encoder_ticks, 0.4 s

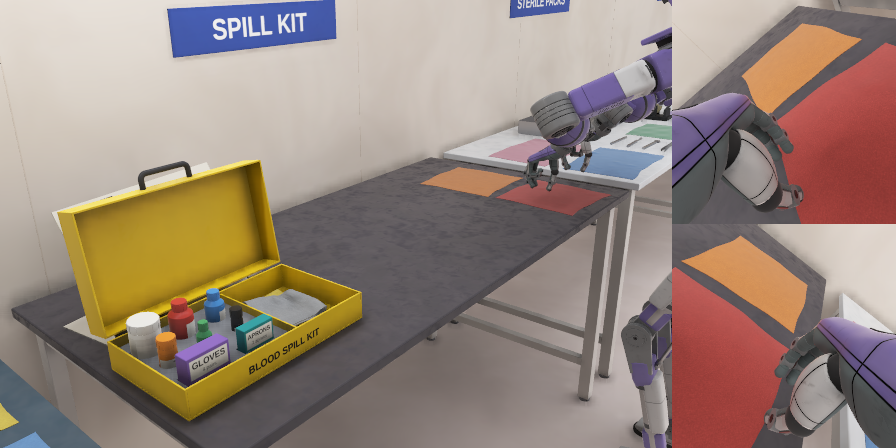R joints 70 48 -88 130 14 -84 89, 389 -110 75, 1 0 -100, 100 -3 1, 36, tips 15 21 124, 24 72 125, 6 72 125, -10 40 66. L joints 82 48 -102 126 16 -72 90, 403 105 65, 1 0 -100, -99 10 -1, 36, tips 14 -21 124, 24 -72 125, 6 -72 125, -10 -40 66. Torso joints 482. Base. Camera -400 1898 649, 64 -69 -35, -74 -67 -4
2842,2589,1045,3528,2208,1091,3055,36,15,21,124,24,72,125,6,72,125,-10,40,66,2986,2590,884,3483,2234,1225,3071,36,14,-21,124,24,-72,125,6,-72,125,-10,-40,66,482,0,0,2048

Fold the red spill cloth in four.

2805,2542,1032,3467,2162,1088,3093,35,15,21,124,23,72,125,6,72,125,-10,40,66,2953,2562,881,3432,2201,1240,3087,36,15,-21,124,24,-72,125,6,-72,125,-10,-40,66,482,0,0,2048
